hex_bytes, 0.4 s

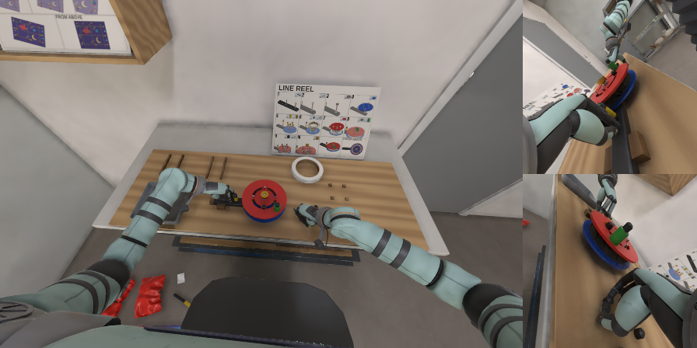R 141 646 292, -6 99 9, -60 -11 79, 3, tips 16 28 90, 15 49 91, 6 38 53. L -126 619 360, 28 96 6, -94 29 -17, 0, tips 12 -40 102, 18 -43 106, 3 -42 104. Base. Camera 658, 0 79 61, 100 1 0

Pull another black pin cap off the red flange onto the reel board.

7FF7F080E7FB8007E2FFF7FC7E68147F181F80E800800800800800800800800800FFF800800800800800800800800800800800800
